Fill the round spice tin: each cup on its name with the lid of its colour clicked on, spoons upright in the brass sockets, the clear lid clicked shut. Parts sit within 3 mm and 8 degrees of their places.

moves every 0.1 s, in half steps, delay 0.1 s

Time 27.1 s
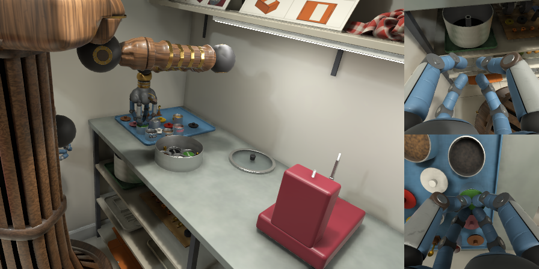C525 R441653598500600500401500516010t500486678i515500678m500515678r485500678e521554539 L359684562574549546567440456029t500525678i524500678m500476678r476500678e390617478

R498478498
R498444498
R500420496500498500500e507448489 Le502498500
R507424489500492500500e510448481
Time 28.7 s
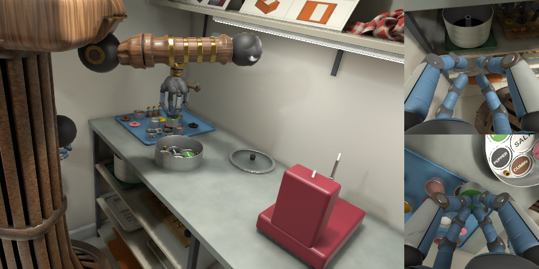C525 R479631581499600500408499462010t500486678i515500678m500515678r485500678e535536497 L359683562574549546567440456029t500525678i524500678m500476678r476500678e390618478

hold
hold
hold
B500500499
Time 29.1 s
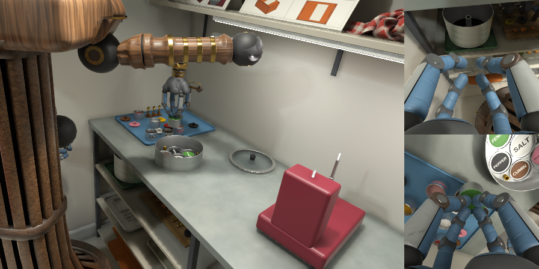C525 R481631580500600500408500462010t500486678i515500678m500515678r485500678e535536495 L359684562574549546567440456029t500525678i524500678m500476678r476500678e390618478

B498501490
B496503474
B494505457
B492506446
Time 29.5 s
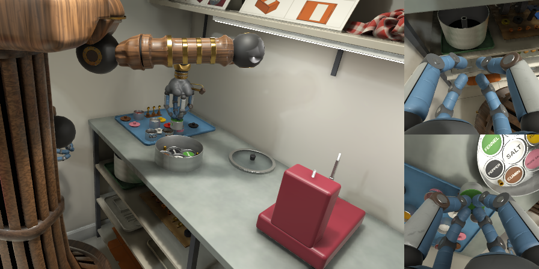C525 R485631573500600500406500467010t500486678i515500678m500515678r485500678e535536488 L363684561577549541564440453029t500525678i524500678m500476678r476500678e390618476

B491507440
B491507441
B492506448
B494505461
